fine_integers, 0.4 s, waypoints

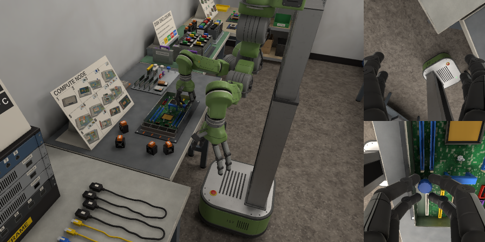R 364 124 58, -4 0 -100, 100 2 -4, 12, tips 19 -14 147, 18 15 147, -18 14 147, -18 -13 146. L 115 607 179, 0 0 -100, 81 -58 0, 126, tips 18 74 147, 18 -74 147, -18 -74 147, -18 74 147. Base. Camera -8 1360 863, 24 -78 -58, -94 -33 4
36360,12393,5750,-21858,-22211,486,1227,1850,-1374,14687,1842,1453,14671,-1842,1387,14664,-1842,-1334,14639,11463,60738,17904,27908,14346,14,12610,1843,7399,14658,1842,-7407,14654,-1842,-7407,14654,-1842,7405,14655,0,0,0

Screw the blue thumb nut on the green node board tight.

36322,12327,5877,-13792,-27852,327,1179,1854,-1445,14715,1842,1408,14657,-1842,1466,14659,-1842,-1388,14655,11477,60730,17909,27909,14345,9,12610,1843,7399,14658,1842,-7407,14654,-1842,-7408,14654,-1842,7405,14655,2,-1,1
